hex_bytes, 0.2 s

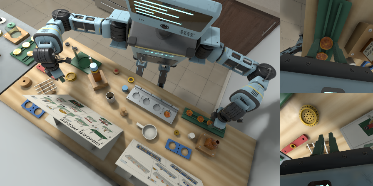R -398 786 462, 0 100 0, 62 0 -78, 15. L 494 841 231, 0 100 -1, -45 0 -89, 39. Base. Camera 888, 7 89 44, 100 -8 0

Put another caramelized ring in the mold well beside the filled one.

800800800800800800DCF74A8236B17FF800819A99800800800
